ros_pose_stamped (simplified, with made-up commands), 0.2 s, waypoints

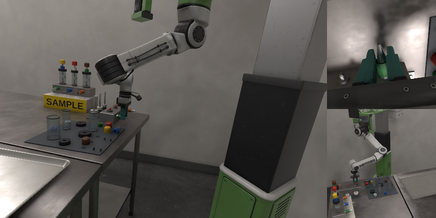R 644 148 39, 0 0 -100, -76 65 0, 22. Base. Camera -314 545 373, 79 -56 -24, -55 -83 12
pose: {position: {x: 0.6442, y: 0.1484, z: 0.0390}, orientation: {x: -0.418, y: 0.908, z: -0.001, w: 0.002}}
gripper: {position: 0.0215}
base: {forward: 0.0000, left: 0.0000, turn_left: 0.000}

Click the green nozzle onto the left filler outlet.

pose: {position: {x: 0.6425, y: 0.1472, z: 0.0397}, orientation: {x: -0.418, y: 0.908, z: -0.001, w: 0.002}}
gripper: {position: 0.0345}
